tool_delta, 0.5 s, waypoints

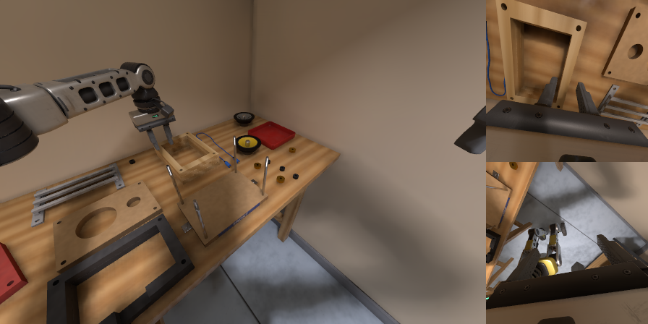R 301 90 143, 0 100 0, 100 0 0, 110. L -273 309 467, 0 100 0, -72 0 -69, 37. Base. Head 0 40. Camera 1304, 0 64 77, 100 0 0

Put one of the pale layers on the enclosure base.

R500500500 L500502560 B500500500
